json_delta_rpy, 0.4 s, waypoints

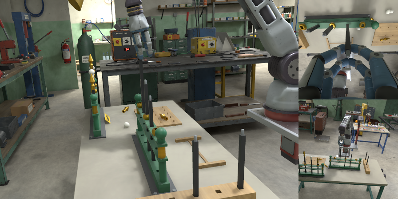R 831 -114 400, -17 1 -99, -1 -100 0, 5, tips 19 -10 145, 18 10 145, -18 5 145, -18 -4 145. Base. Camera 1014 917 505, -18 -95 -26, -98 20 -5

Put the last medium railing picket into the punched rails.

{"arm": {"position": {"x": 0.1, "y": 3.2, "z": -90.2}, "rotation": {"roll": -0.5, "pitch": 0.0, "yaw": 0.0}, "grip": 0.00, "thumb": {"thumb_x": 0.0, "thumb_y": 33.0, "thumb_z": -22.0}, "index": {"index_x": 0.0, "index_y": -47.0, "index_z": -40.0}, "middle": {"middle_x": 0.0, "middle_y": -44.5, "middle_z": -39.5}, "ring": {"ring_x": 0.0, "ring_y": 43.9, "ring_z": -39.8}}, "base": {"forward": 0.0, "left": 0.1, "turn_left": 0.0}}
